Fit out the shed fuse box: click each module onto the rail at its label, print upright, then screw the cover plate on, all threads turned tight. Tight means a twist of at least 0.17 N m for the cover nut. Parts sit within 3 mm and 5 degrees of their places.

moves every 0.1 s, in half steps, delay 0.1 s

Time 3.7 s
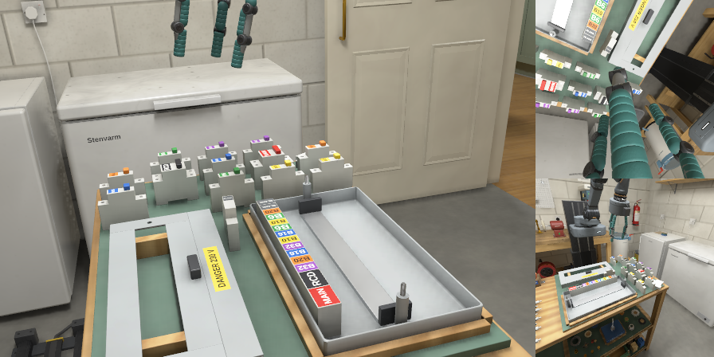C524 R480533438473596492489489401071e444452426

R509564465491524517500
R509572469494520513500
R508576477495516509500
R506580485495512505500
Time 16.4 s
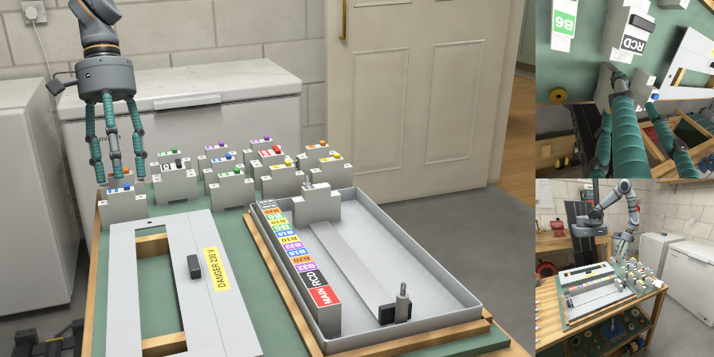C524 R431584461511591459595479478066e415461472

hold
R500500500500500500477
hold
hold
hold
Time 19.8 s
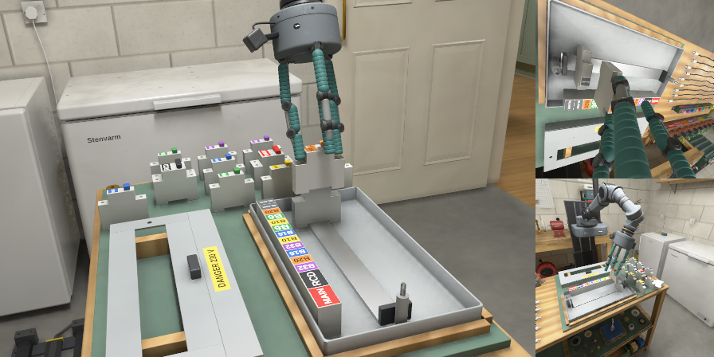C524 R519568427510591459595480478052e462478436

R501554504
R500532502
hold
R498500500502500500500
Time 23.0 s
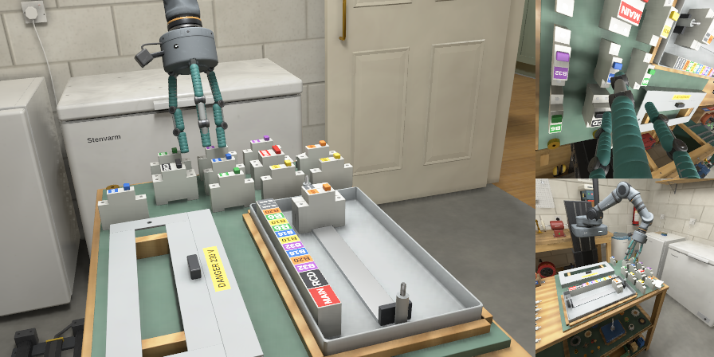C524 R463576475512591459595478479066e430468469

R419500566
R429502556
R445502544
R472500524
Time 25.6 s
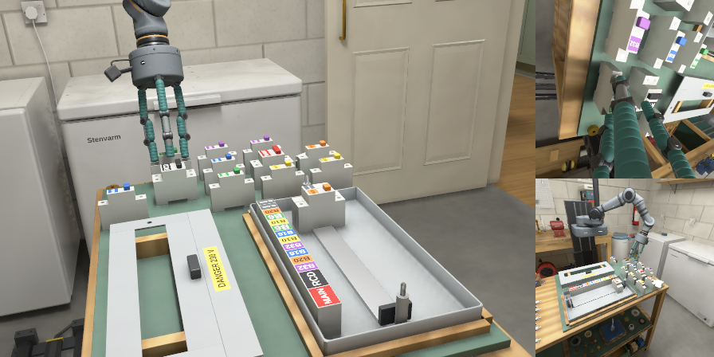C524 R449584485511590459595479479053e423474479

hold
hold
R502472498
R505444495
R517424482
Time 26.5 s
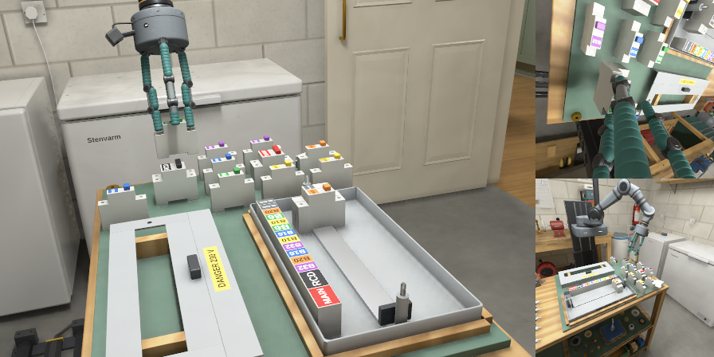C524 R457564477511591460595479479052e426460465

R577476435
R577488433
R579494431
R581498432
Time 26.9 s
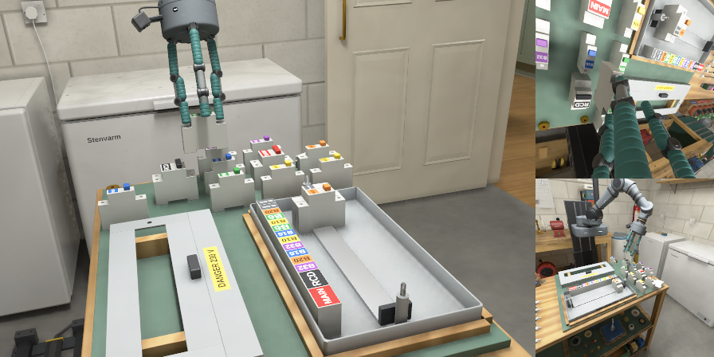C524 R474560462511591459595479479052e435459455

R581500434
R579500433
R579500433
R579500433
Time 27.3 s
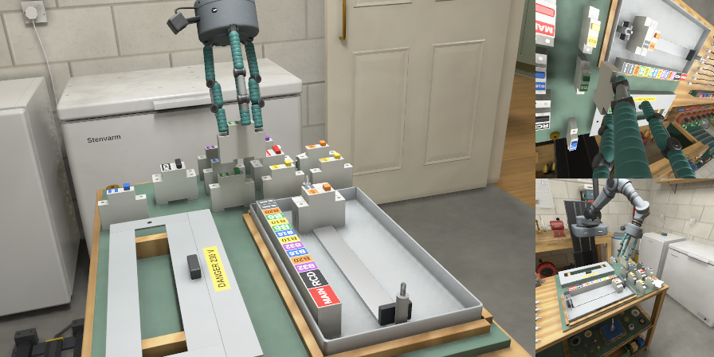C524 R492560447510591459595479479052e445462446

R579500433
R579500433
R577502433
R572514440
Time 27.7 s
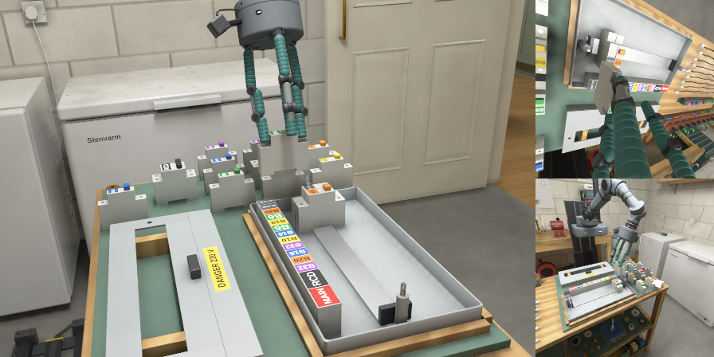C524 R509560433510591459595480478052e456468437

R562530449
R539550468
R518562489
R504562501
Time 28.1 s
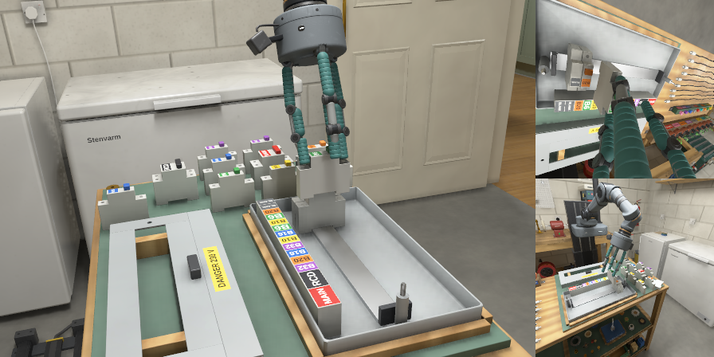C524 R520568423510591459595479478052e463477433

R499554504
R500534502
hold
hold
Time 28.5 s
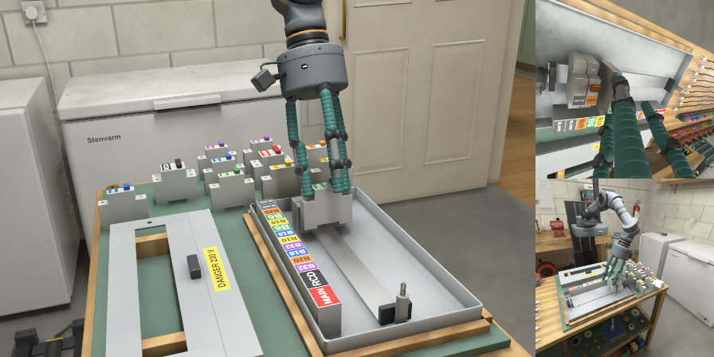C524 R520578423511590459595479479052e465481434

hold
hold
hold
R499512508
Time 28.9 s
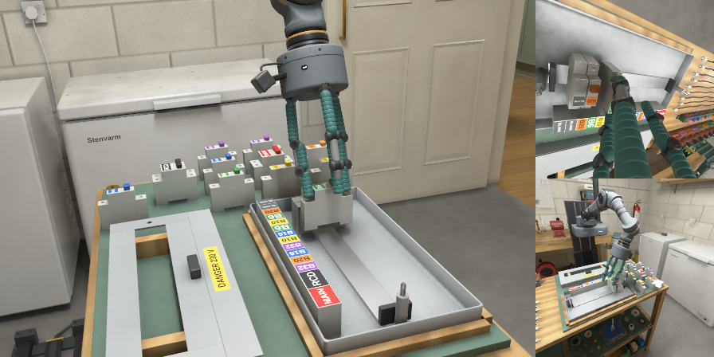C524 R520578423511591459595479479052e465481434

R496524516500502500500
R496528514
R499526508
R500524502
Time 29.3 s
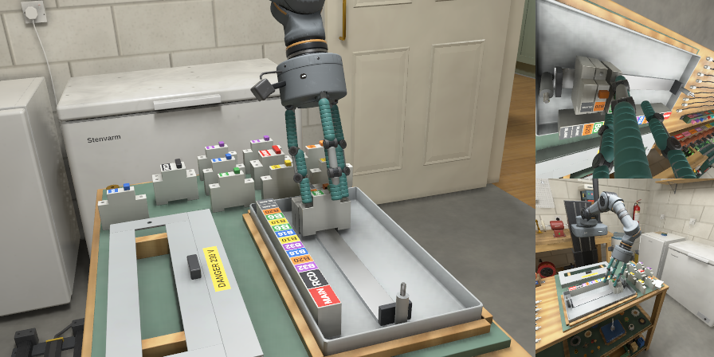C524 R520583425510590459595479478052e465485436

R500526500
hold
R502528498
hold
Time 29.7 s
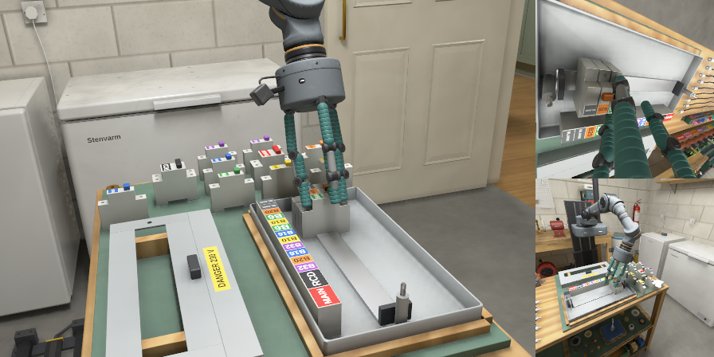C524 R519583425511590459595478478052e466486436

hold
R500514500500500500513
R500500502
R499476508
R491456519
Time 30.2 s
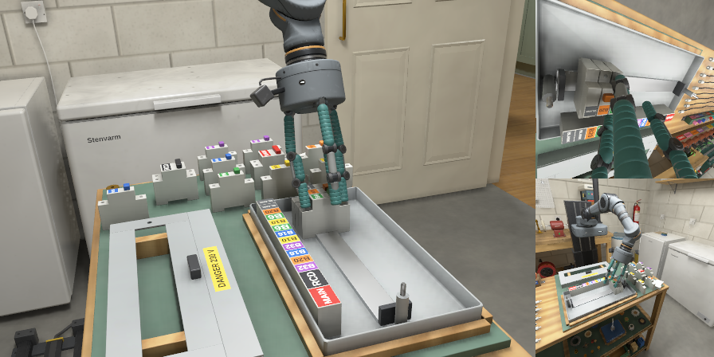C524 R520583426510590459595479478064e465484436

R476458549
R464474579502498500500
R459490595
R461496595
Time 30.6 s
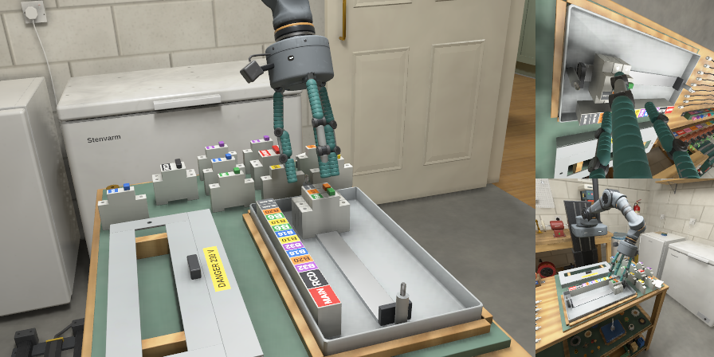C524 R514575438511591460595479479066e459480445

R459500595
R460500591
R466502580500498500500
R474500563
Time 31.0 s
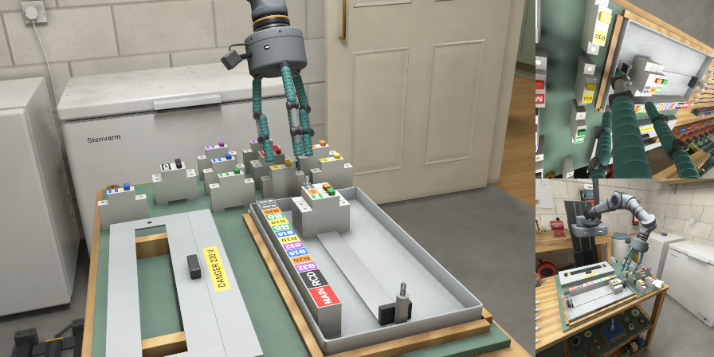C524 R505575459512591460595478479066e453484457

R487500532
R497500510
hold
hold
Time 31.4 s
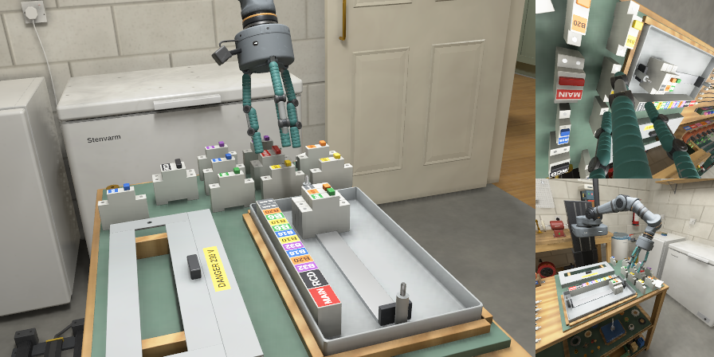C524 R503575465512591459595478479066e452485460

R503518492
R506536485500500502500
R509544479
R509538481
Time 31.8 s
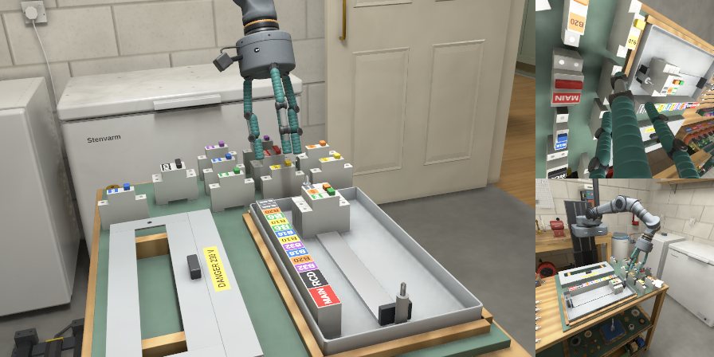C524 R503580463511591459596479479066e454489459

R504524488
hold
hold
hold
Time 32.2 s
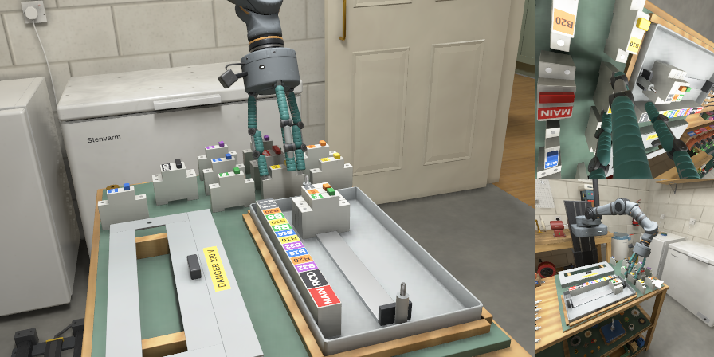C524 R504584461511591459596479479066e455490458

hold
R500500500500502500477
hold
hold
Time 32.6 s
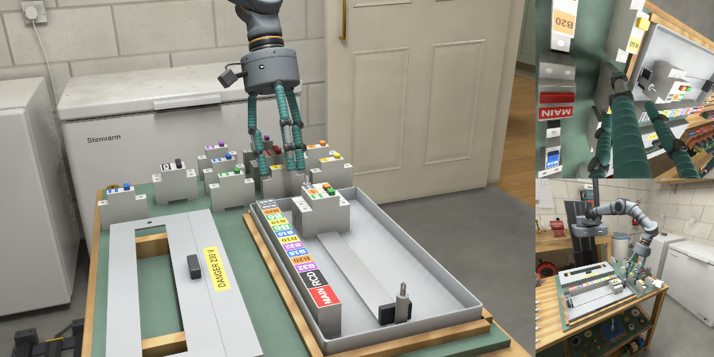C524 R504584461511591459595479478062e455490458

hold
hold
hold
hold
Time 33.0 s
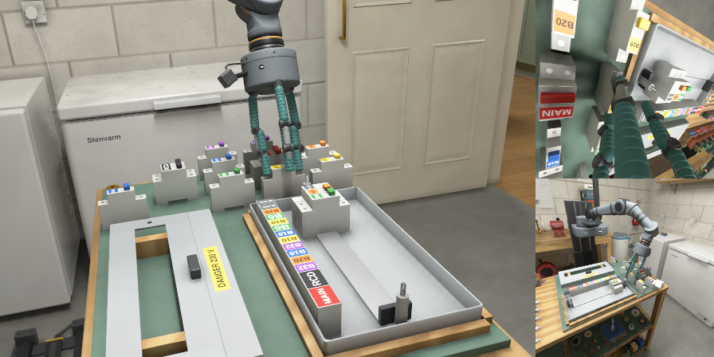C524 R504585461511591459595479478053e455490458

hold
hold
hold
R500474498
R503446494
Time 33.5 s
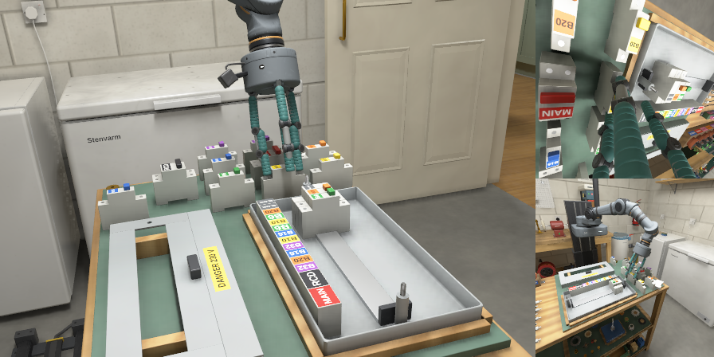C524 R504584461510591459595479478052e454489458

R507424481
R512418461
R521428441
R530444424
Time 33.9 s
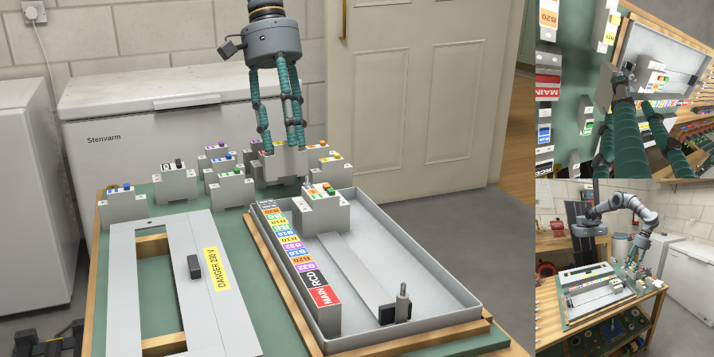C524 R507568455511591460595479479052e454477451

R535462414
R536476408
R536488408500500500500
R538498409
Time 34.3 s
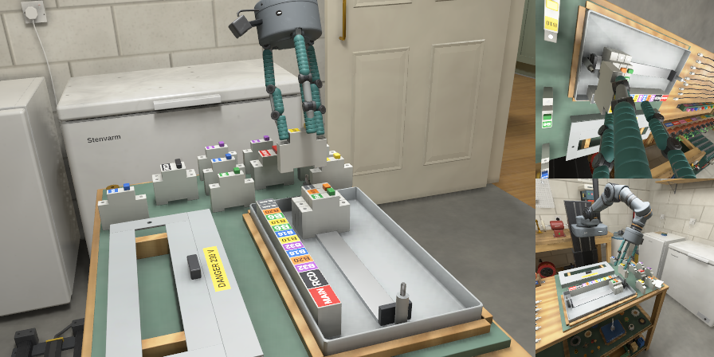C524 R514560436511591460595479479052e458472438

R535514418
R528532434
R518550460
R506562485
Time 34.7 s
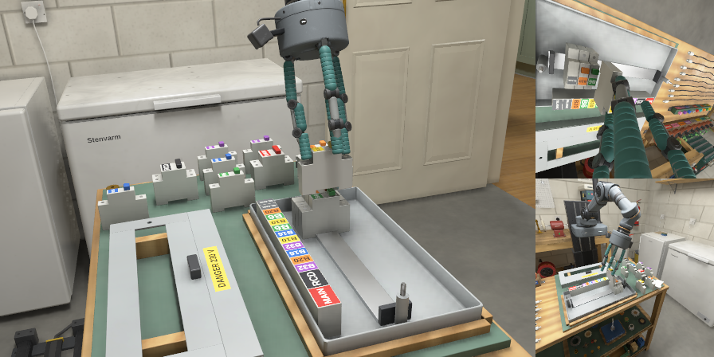C524 R521565420510591460595480478052e463475430

R503562496
R500552500
R500530502
hold
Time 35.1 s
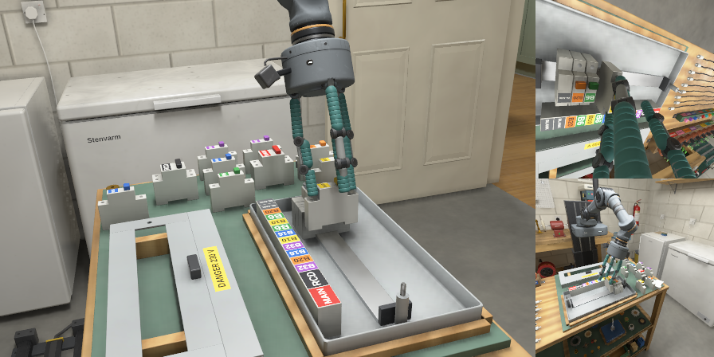C524 R521578419510591459595480478052e465481431

hold
hold
R497512508
R496524514500502500500
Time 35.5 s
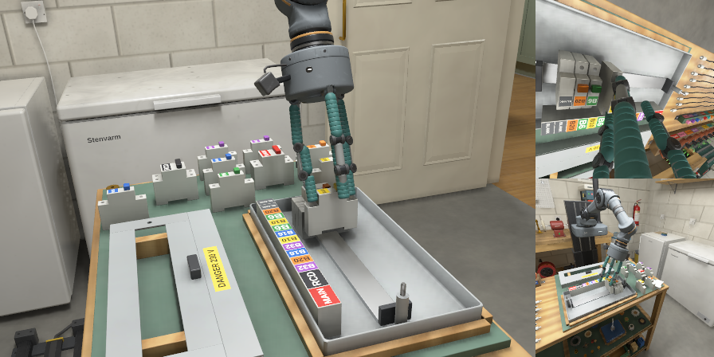C524 R521578419511591460595479478052e466481431

R498528512
R499526506
R500524500500500500500
R500524498
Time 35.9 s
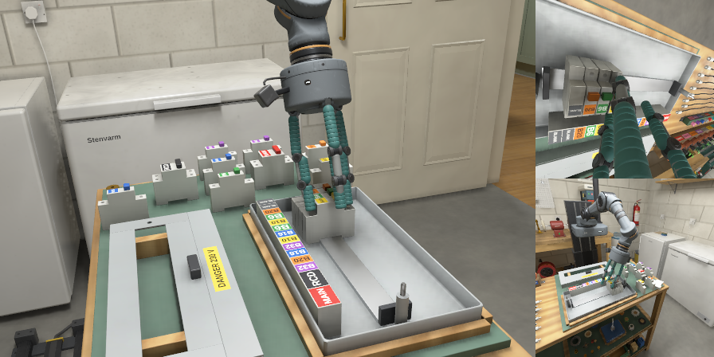C524 R521583421510591459595479478052e466485433

R500526498
hold
hold
R500514498500500500513
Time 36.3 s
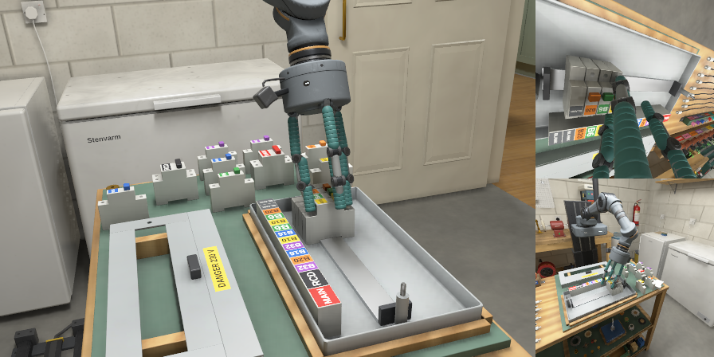C524 R521583421511591459595479478052e467485433

R500498500
R495474505
R481454515
R456458538
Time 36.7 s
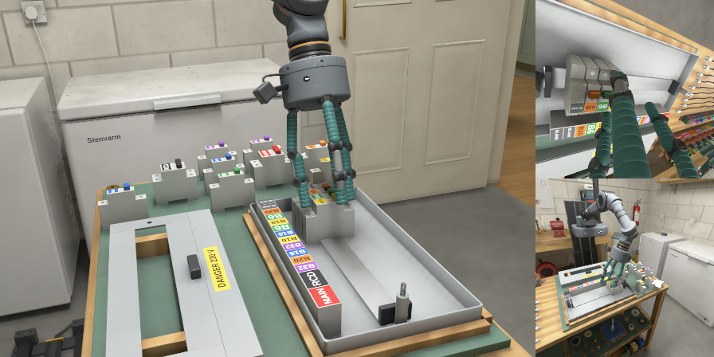C524 R519579423511591459595479478066e464480433

R434474559
R424490571
R422498571498498502500
R420500571
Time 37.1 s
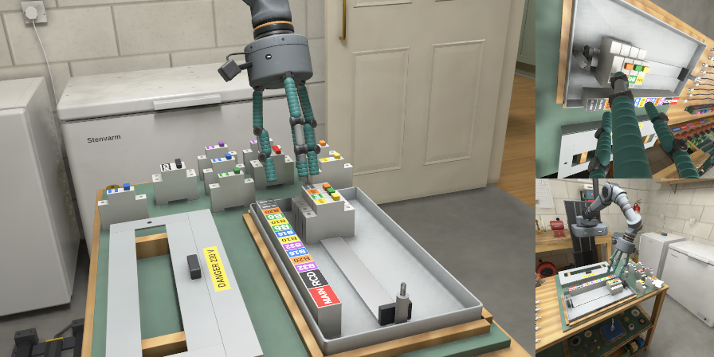C524 R504575437511591459595478479066e455471443

R420500571
R420500571
R423502569
R434502559
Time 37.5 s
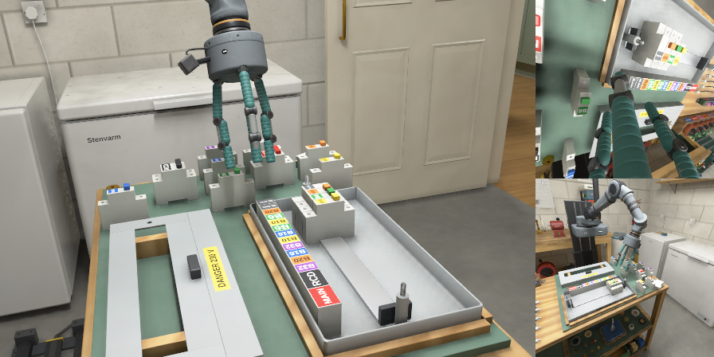C524 R487575452512590459595478479066e445468454

R451500545
R474500524
hold
R500502498502500500500
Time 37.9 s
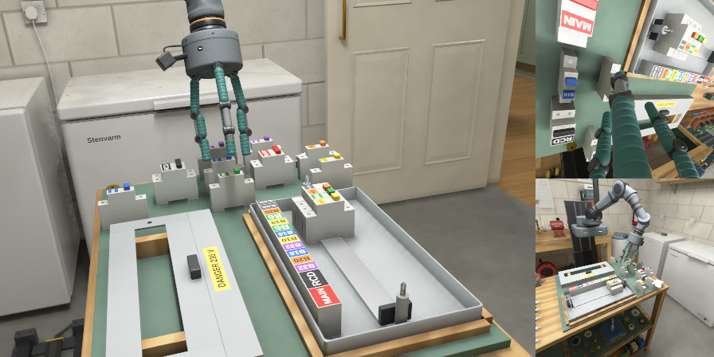C524 R480575459511590459595479479066e441467458

hold
R500500500
R500502500
R503516494
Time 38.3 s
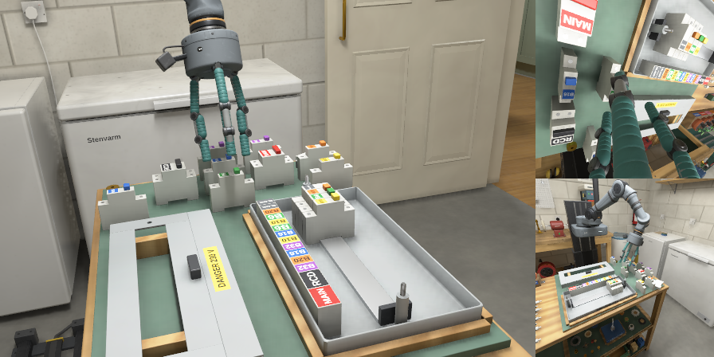C524 R480575459511591460595479479066e441467458

R506534485
R509540483
R508536485
R505522491500500500500
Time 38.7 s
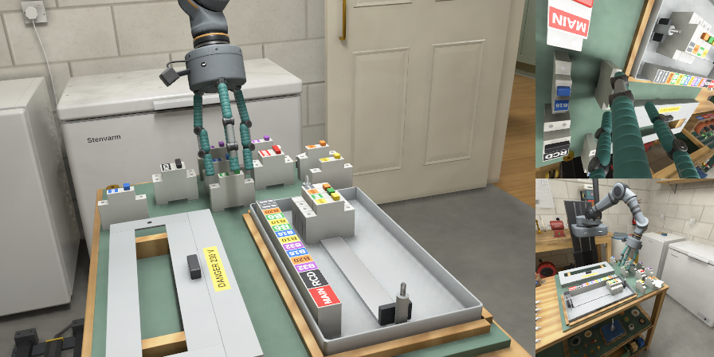C524 R481583455511591459595479479066e445471458

R501508496
hold
hold
hold
R500500500500500500477
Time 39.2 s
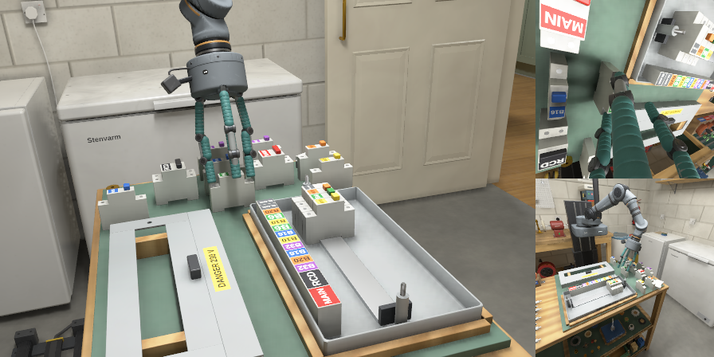C524 R481584455511591459595479479066e445472458

hold
hold
hold
hold
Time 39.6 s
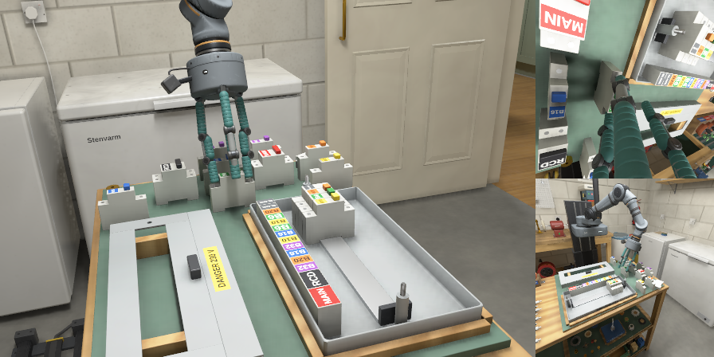C524 R481584455511591459595479479053e445472458

hold
hold
hold
hold
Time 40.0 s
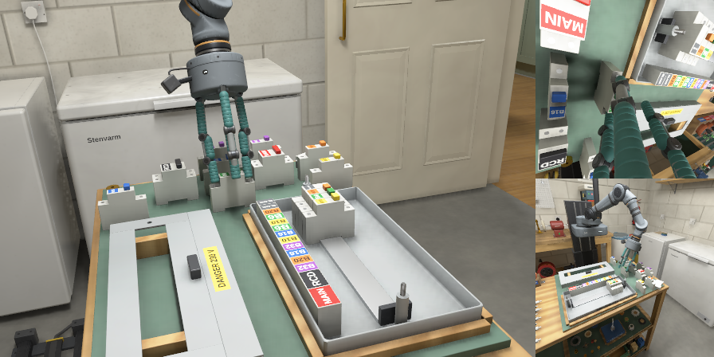C524 R481584455511591459595479479052e445472458

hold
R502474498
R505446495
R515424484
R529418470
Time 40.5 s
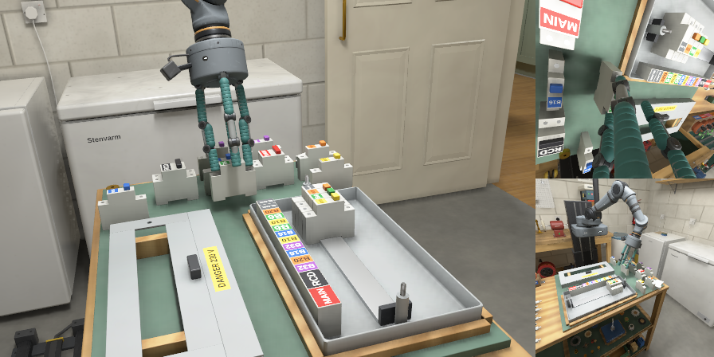C524 R483574453511591460595479479052e443466454

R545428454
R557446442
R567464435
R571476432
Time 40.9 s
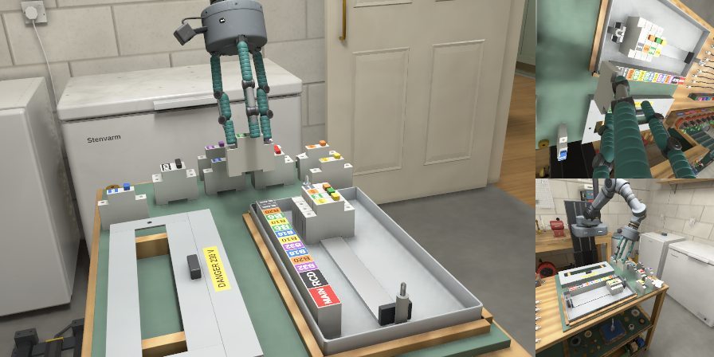C524 R495561442511591460595479479047e446461443

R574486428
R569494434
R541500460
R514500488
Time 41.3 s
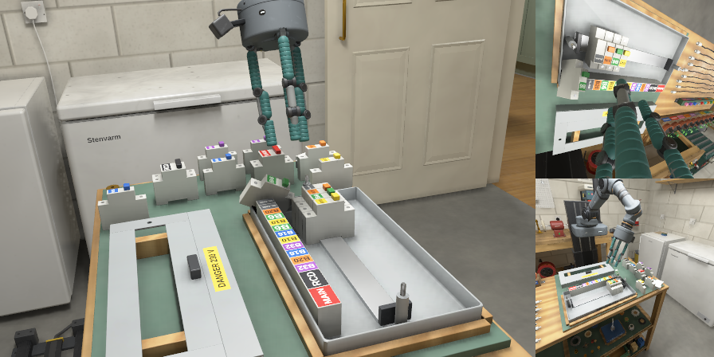C524 R508560428510591460595480478043e453464435

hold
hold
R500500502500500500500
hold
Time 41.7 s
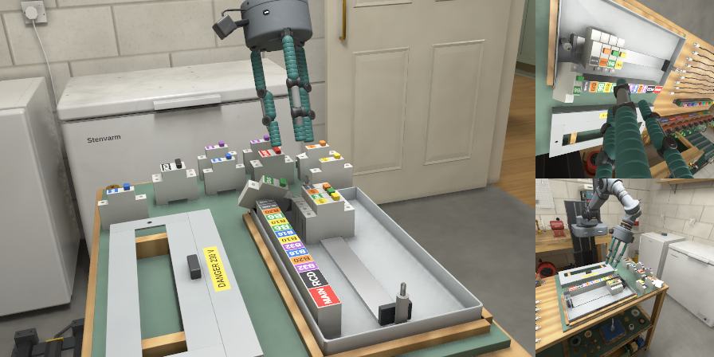C524 R508559429511591459595479479043e453464435

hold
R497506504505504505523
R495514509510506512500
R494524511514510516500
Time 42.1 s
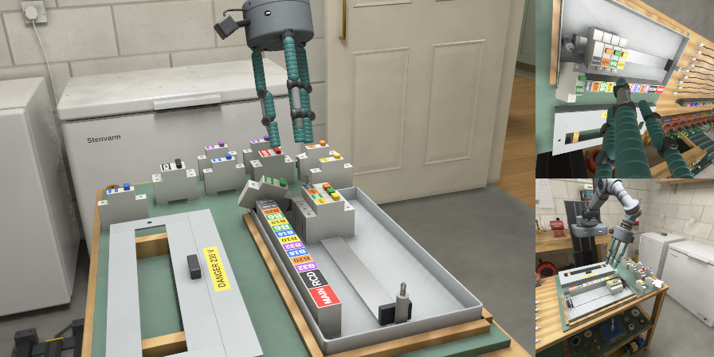C524 R507561430506593463596484476049e455466434

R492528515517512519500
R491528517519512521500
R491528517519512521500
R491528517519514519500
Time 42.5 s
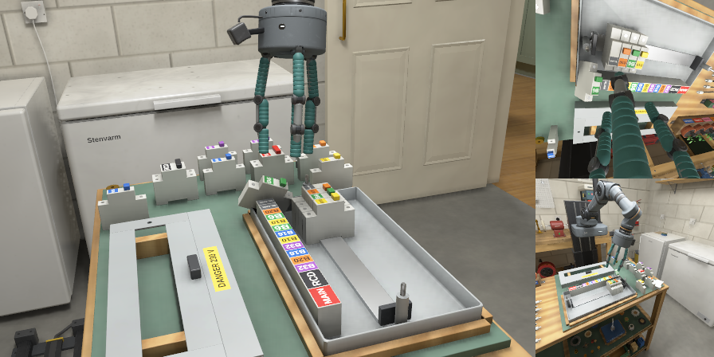C524 R505567433489596475594502466066e462475431

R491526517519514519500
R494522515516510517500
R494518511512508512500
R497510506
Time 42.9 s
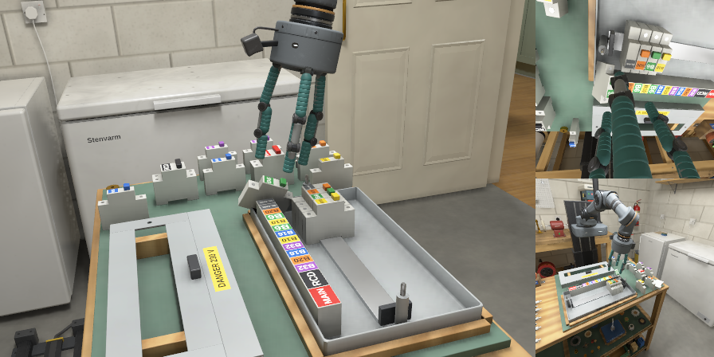C524 R504572436475596488590518459066e468484428

hold
R500498500502500500500
hold
hold
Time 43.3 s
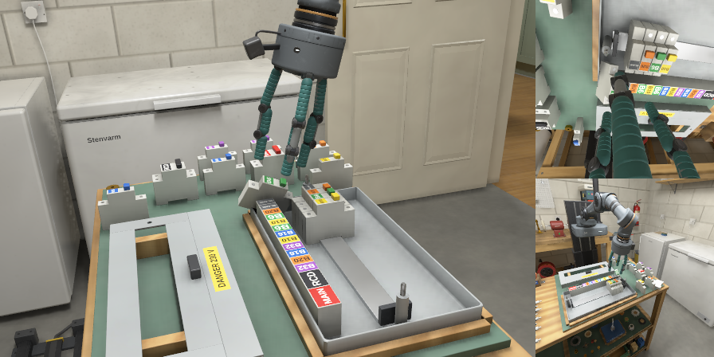C524 R504572437474596490589520459066e468485427

R494520497
R489538494498500500500
R489544494
R490540497
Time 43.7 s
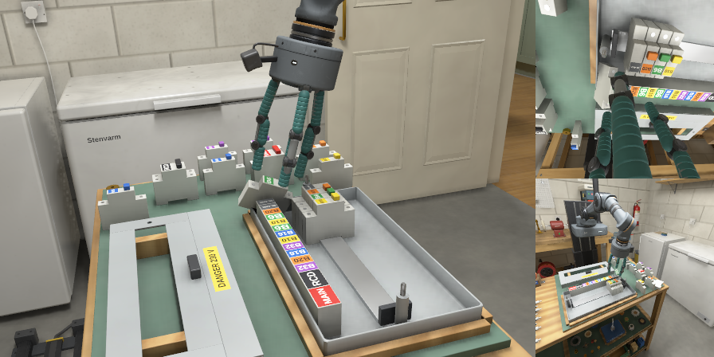C524 R502579436474596489589519459066e468486427

R494526497
R498510498
hold
hold
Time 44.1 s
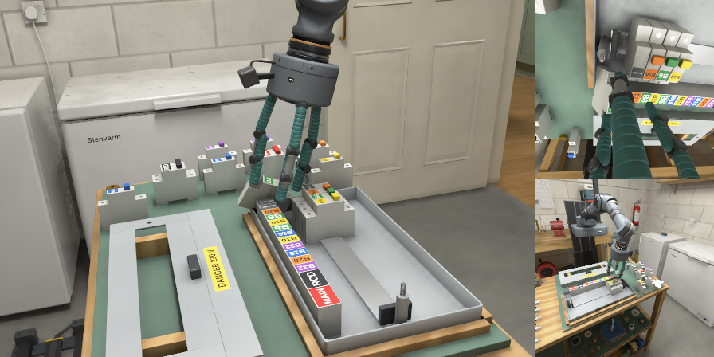C524 R501582435474596489589519459066e469486427

R500500500500498500477
hold
hold
hold
hold
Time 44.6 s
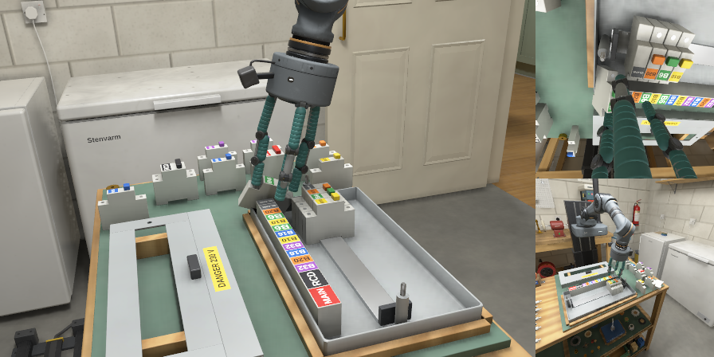C524 R501582435474596489589519460055e469486427

hold
hold
hold
hold
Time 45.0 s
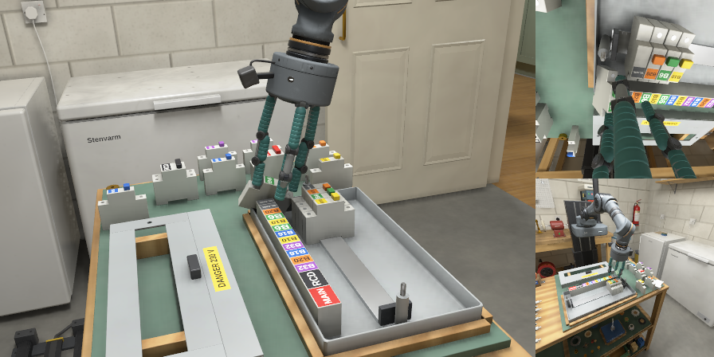C524 R501582435474596489589519460053e469486427

hold
R502480498
R503458496
R499446496
R499440494498500500500
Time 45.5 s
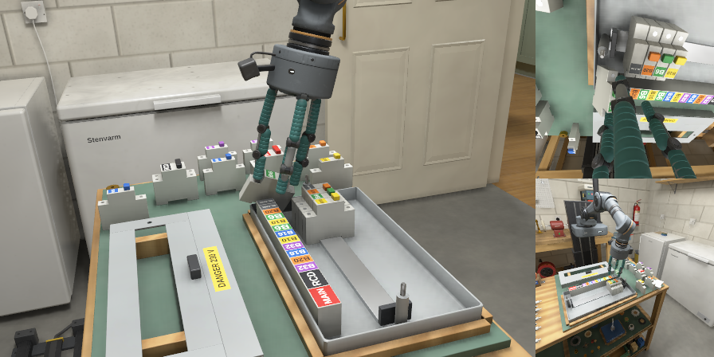C524 R501576435475596489590519460053e467482426

R510430487495498493500
R522426477492496487500
R529444468489494480500
R537466459486492476500
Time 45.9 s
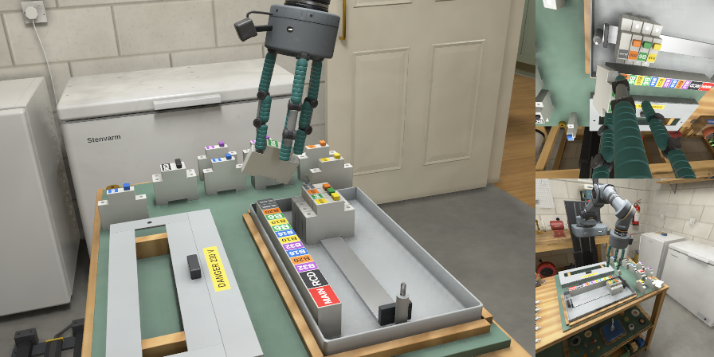C524 R505561431482597484591510461053e463472425

R543484456482492471500
R545492458482492471500
R543498458482490471500
R543506458482490471500
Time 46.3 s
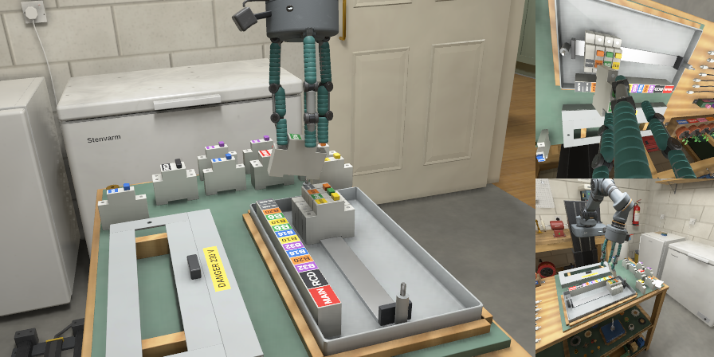C524 R514558422504596471593486467053e458465425

R538520461486492474500
R533536469487492478500
R521554481492496487500
R509564493497498493500
